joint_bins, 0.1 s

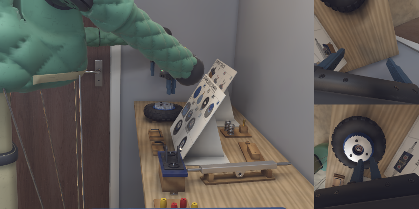R joints 57 -5 -70 66 51 -94 150, 791 275 144, 0 0 -100, 100 5 0, 17. L joints 52 47 -50 76 63 -92 44, 886 488 181, 0 0 -100, -41 91 0, 110. Torso joints 921. Base. Camera -413 -1347 591, 55 80 -25, 83 -56 3

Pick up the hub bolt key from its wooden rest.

132 129 121 128 135 132 131 38 128 128 128 128 128 128 128 255 129 128 128 128
